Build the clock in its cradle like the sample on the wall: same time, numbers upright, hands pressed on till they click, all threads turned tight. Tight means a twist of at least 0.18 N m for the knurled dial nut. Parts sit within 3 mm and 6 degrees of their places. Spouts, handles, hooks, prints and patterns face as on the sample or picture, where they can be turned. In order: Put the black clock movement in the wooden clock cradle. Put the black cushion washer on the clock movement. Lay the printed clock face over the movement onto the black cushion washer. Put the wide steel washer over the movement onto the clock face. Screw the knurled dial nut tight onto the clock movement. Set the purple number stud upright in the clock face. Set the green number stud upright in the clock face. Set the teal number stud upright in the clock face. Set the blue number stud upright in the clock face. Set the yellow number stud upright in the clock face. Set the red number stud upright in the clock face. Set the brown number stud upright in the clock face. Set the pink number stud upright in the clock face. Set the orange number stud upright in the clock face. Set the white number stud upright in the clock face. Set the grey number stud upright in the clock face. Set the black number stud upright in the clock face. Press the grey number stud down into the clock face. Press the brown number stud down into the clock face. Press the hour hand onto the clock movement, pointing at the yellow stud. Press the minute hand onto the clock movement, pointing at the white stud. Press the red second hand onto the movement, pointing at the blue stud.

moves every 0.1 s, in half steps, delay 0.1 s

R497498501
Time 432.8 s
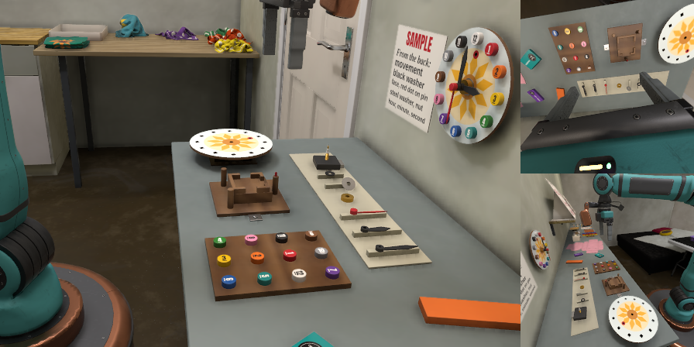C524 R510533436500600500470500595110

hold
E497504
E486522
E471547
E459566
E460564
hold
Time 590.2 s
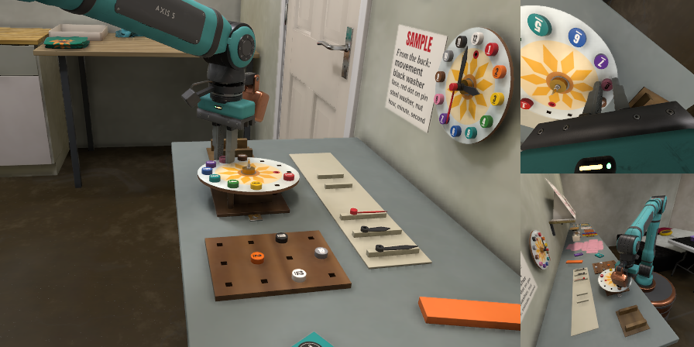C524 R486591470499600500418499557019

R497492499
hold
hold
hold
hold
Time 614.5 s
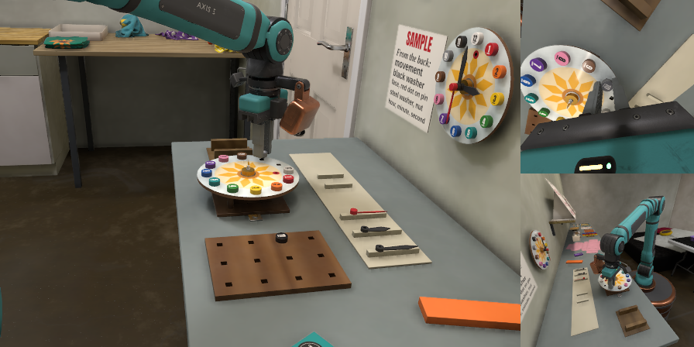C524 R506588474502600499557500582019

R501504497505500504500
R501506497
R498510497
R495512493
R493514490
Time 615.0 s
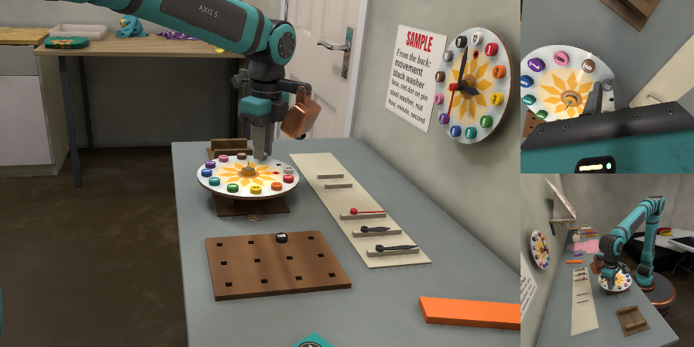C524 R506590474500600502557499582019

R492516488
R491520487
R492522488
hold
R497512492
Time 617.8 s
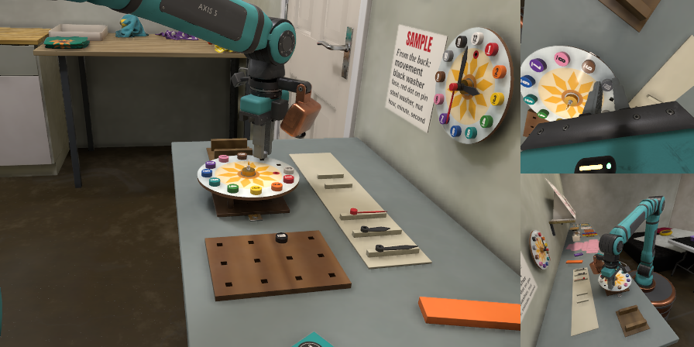C524 R506588474500600501557499582019

R498508497
R494510492
hold
R496500491
R497496492
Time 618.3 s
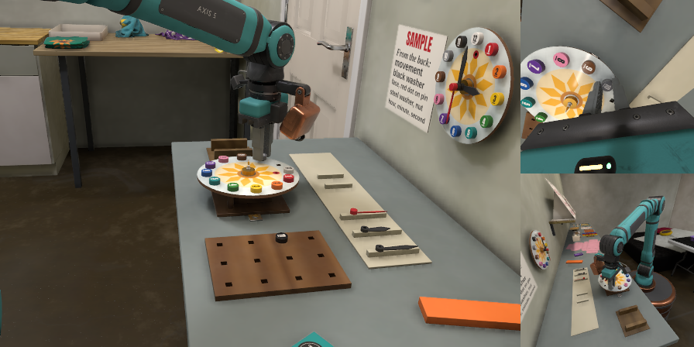C524 R505590474500600502557498582019

hold
R498496494
R498496494497500499500
hold
hold
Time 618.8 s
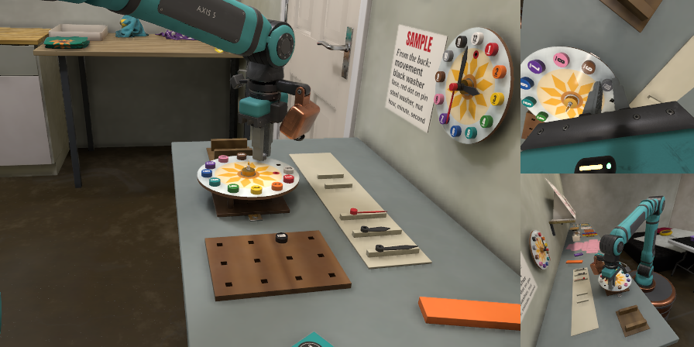C524 R505589474500600502557498582019

hold
R498498494498500501511
hold
hold
hold
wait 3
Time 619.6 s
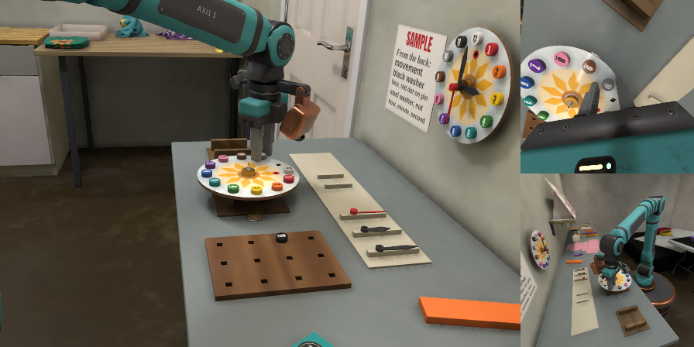C524 R505590473500600501557499582030

hold
R499490498
R499480498
R500470483
R505462458
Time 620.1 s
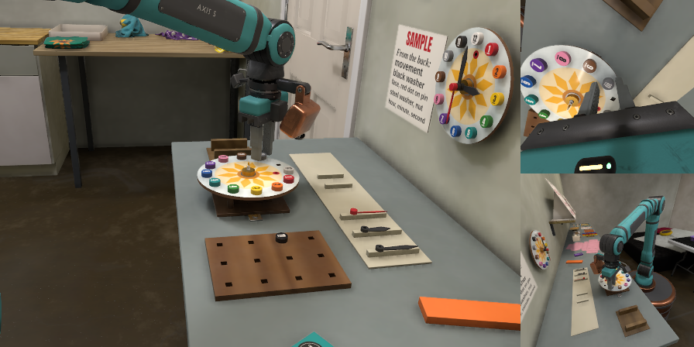C524 R505588473500600501557499582030

R510464423
R515474391500498500500
R517488369
R519498358
R519504354
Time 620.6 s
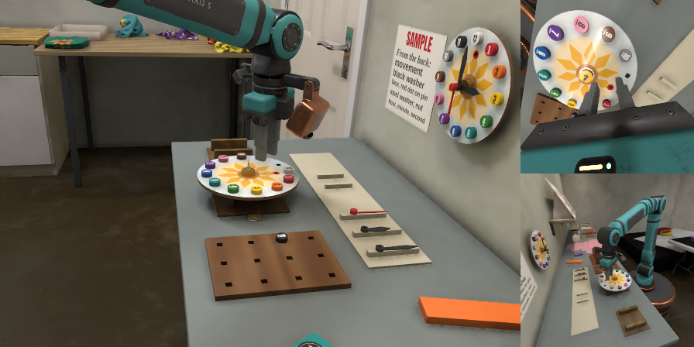C524 R508584455500600501556499583030

R520508351
R520512351
R519518352497498499500
R519526360
R516538373
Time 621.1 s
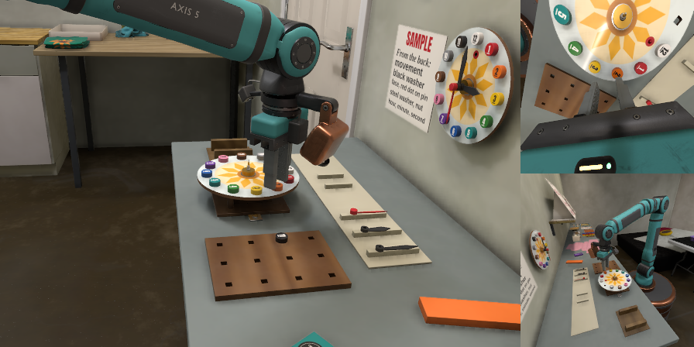C524 R512587428500600501555499583030

R514546395
R510552424
R506548451
R501536473
R501522487
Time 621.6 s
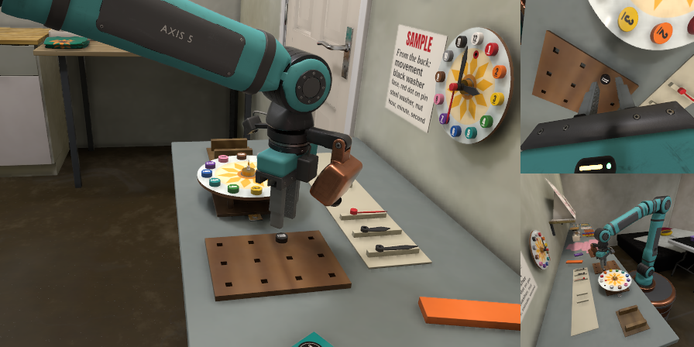C524 R514595414500600501555500583030

R498510494
hold
hold
hold
R500500500
R498508501
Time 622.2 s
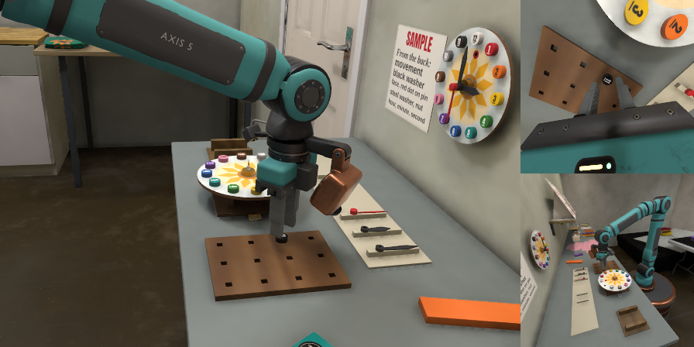C524 R514597413500600500555500583030

R498518501
R498524501
R497526499
R497520499
R497510499500500500481
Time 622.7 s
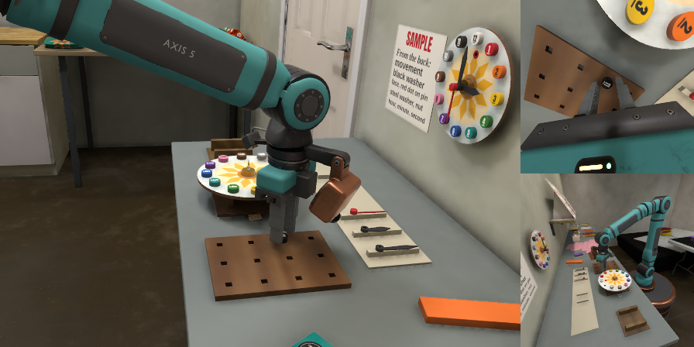C524 R514601413500600500555500583030

hold
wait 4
R500488500
R499474503
R498446516
R499424534
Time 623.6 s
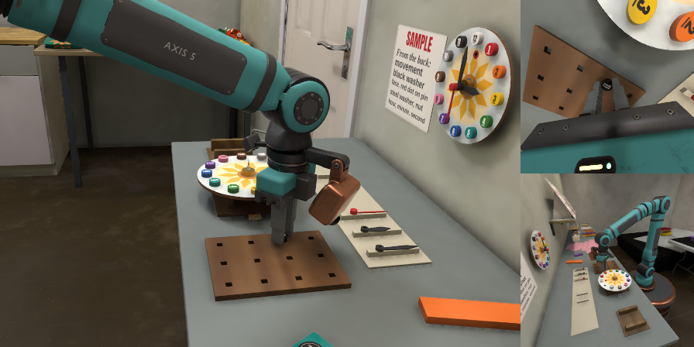C524 R514600413500600500555500583019

R498414566
R500420598
R501438624
R499456640
R499472647503502501500
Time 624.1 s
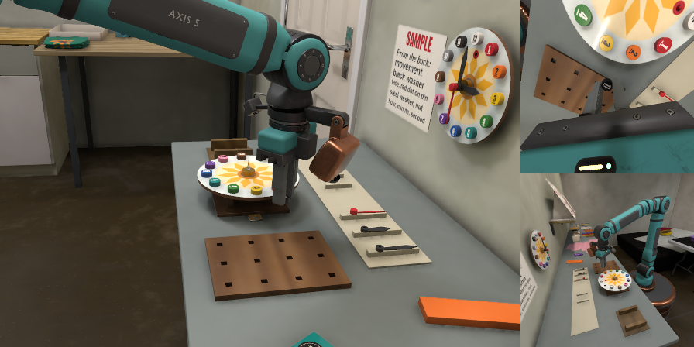C524 R514586428500600500555500583019

R499482651
R498490650503502501500
R500498644
R498508626
R500516604
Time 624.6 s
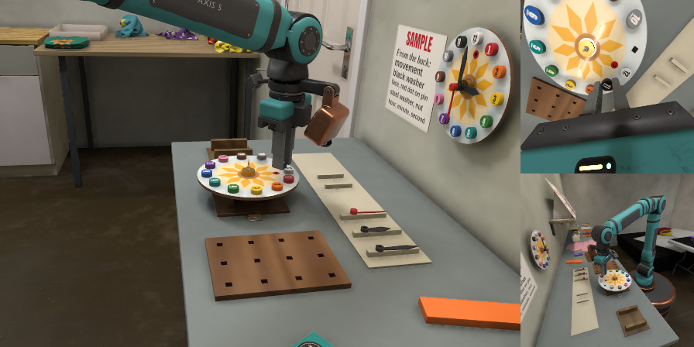C524 R514584455500600500556500583019

R499522573
R499522544
R499516520
hold
R498502501
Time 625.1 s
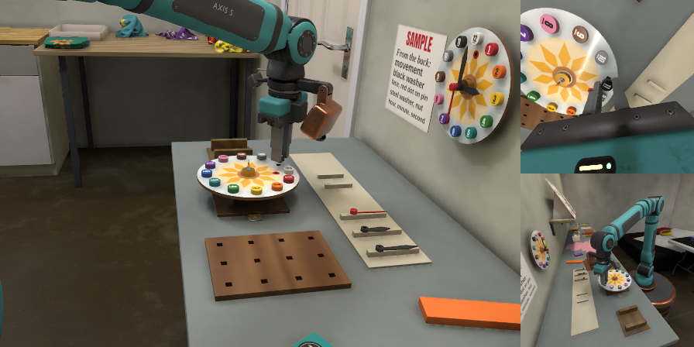C524 R514588467500600501556500583019

hold
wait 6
R499500498
R499506498501500502500
R498512497
R496514493
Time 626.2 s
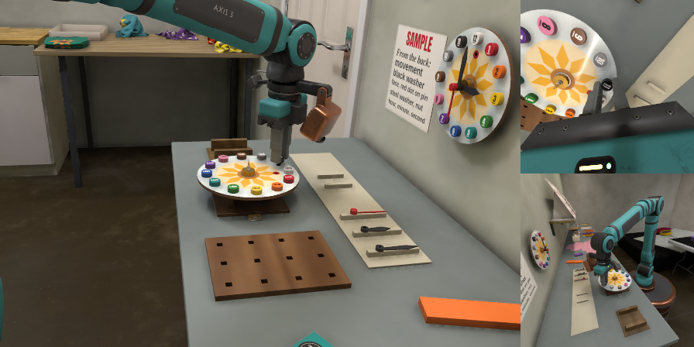C524 R514589468499600501556500583019

R494516492
R493516490
R495520489
R495522489
R496518491
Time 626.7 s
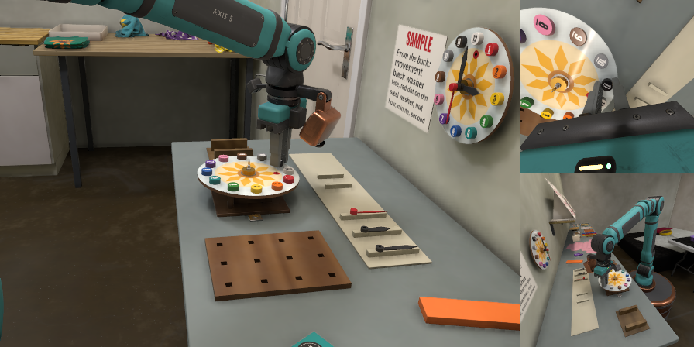C524 R514590468500600503556498583019

R497508495
R498502497
R499496498
R499494498
R501494497
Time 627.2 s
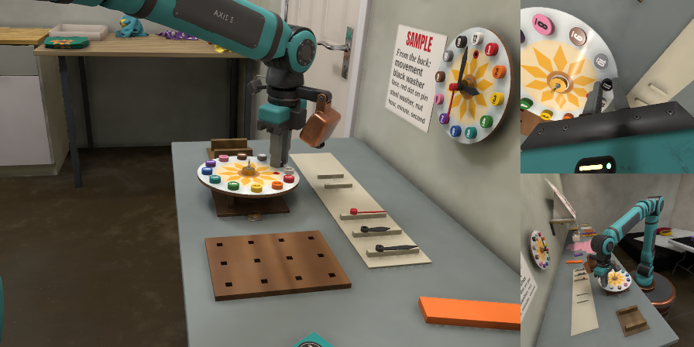C524 R514591468499600502556499583019

R501494497
hold
hold
R499496498500500500511
hold
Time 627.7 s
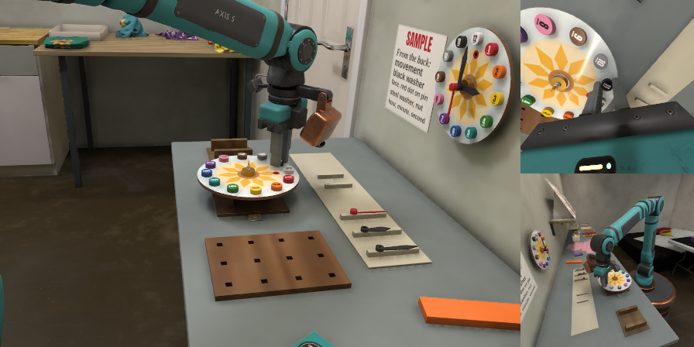C524 R514590468499600501556500583019

hold
R499498498
R499496498
R499484498
R497470495500498500539
R482452488501486497500
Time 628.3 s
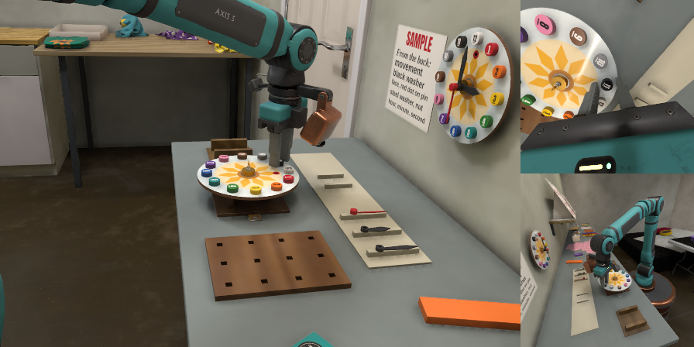C524 R514589468498600501556500583042

R460442476502472496540
R433454463504458495540
R416476455506454494527
R429506461504464495500
R452530471
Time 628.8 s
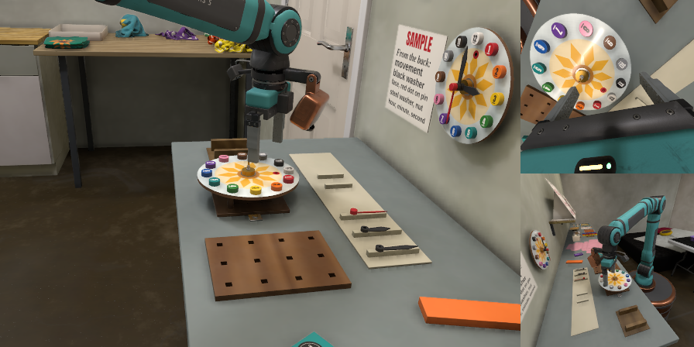C524 R504582462501600503536497593110

R476534483
R489526493
hold
hold
hold
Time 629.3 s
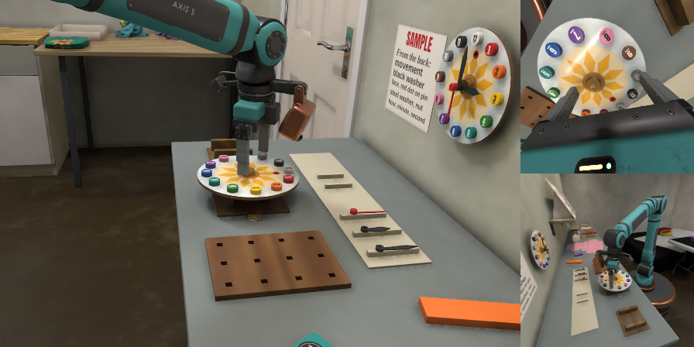C524 R501587461501600504533496594110

hold
R499500498
R499504498
R499512498
R499520498
R499528498
R499534498
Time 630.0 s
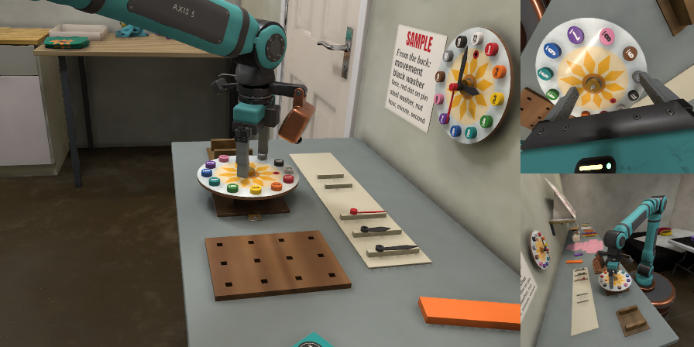C524 R501589461501600504533496594110

R499538498
R499538498
hold
hold
hold
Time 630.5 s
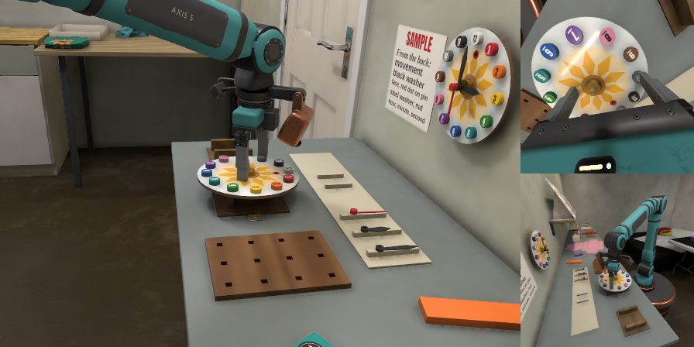C524 R501590461502600505532495595110

R499532498
R499522498
R499508498
R499496498
R499488498
R499486498498500501500
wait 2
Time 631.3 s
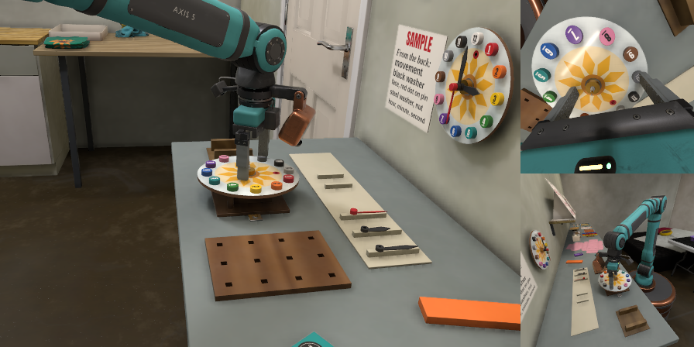C524 R501589461501600504532496595110

hold
hold
hold
R497494497500494500500
R495490498500486500500
R491490499500468500500
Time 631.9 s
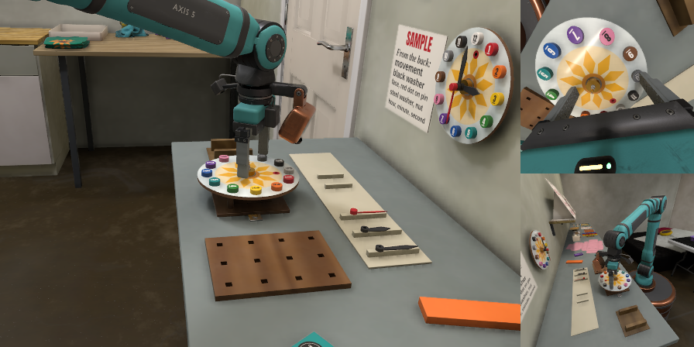C524 R501588461501600504531496595110

R487492500500450500500
R485494500500436500500
R484496499500432500500
R484498498500438500500
R486498498502450500500
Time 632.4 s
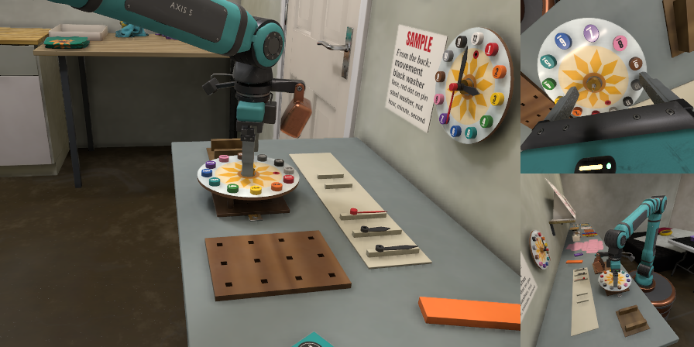C524 R499587461500600504499496600110

R490500498502468500500
R494500497502482500500
hold
hold
hold
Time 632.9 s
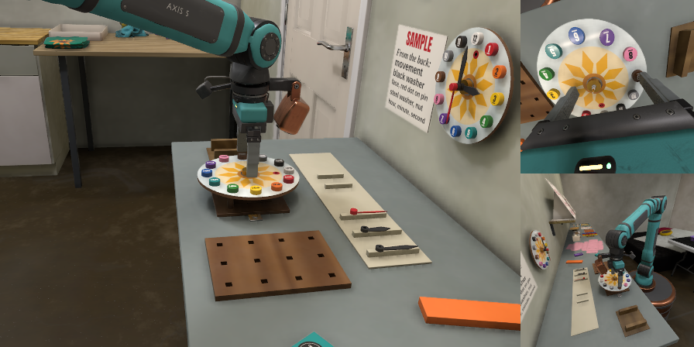C524 R498588461499600504481496598110

hold
R498498500
R498502500
R498508500
R500518500
R500526498
R500530498
